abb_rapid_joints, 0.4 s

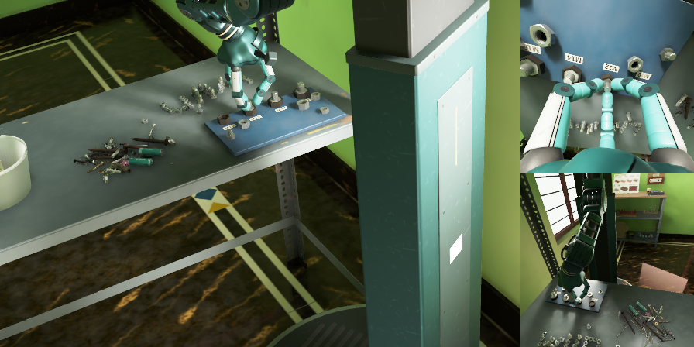R joints 21 12 66 -36 -95 -65, 363 -180 741, 1 0 -100, 70 72 1, 14, tips 0 -15 151, 13 8 151, -13 8 151. Torso joints 752. Base. Camera -648 1034 1566, 54 -65 -54, -81 -57 -12
MoveAbsJ [21.4,12.3,65.6,-36.2,-94.5,-64.7], vmax, fine, tool0;
g_MoveTo 14.0;
Set_thumb [0.0,-15.0,151.1];
Set_index [13.4,7.7,151.1];
Set_middle [-13.4,7.7,151.3];
Set_torso [752.5];
Set_base [0.0,0.0,0.0];

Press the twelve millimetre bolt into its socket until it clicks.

MoveAbsJ [21.3,11.7,68.9,-36.3,-96.7,-66.2], vmax, fine, tool0;
g_MoveTo 13.3;
Set_thumb [0.0,-11.9,150.1];
Set_index [8.6,4.6,149.0];
Set_middle [-8.1,4.7,149.3];
Set_base [0.1,0.0,0.0];
